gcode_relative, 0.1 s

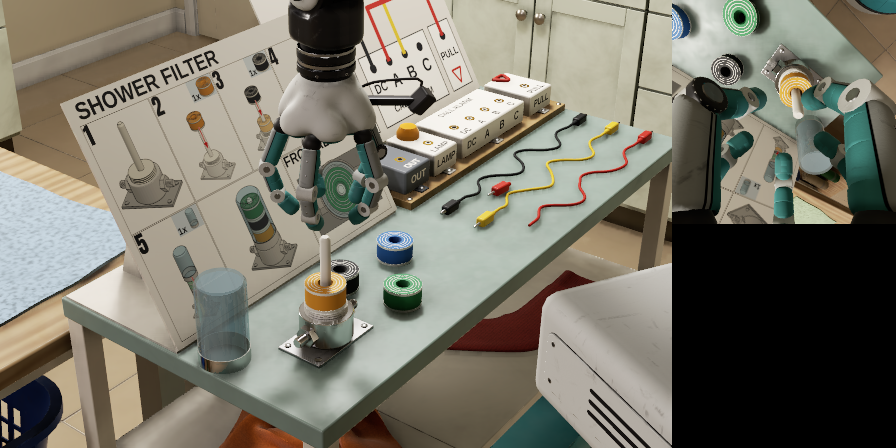R 646 167 169, 1 0 -100, -22 98 0, 59, tips 0 -37 147, 36 -12 146, 22 30 147, -22 30 147, -36 -12 146. Camera -340 563 730, 81 -33 -49, -38 -92 -1

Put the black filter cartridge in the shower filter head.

G91 G1 X14.3 Y-8.1 Z-5.4 A0.0 B0.2 C-3.8 S59.0
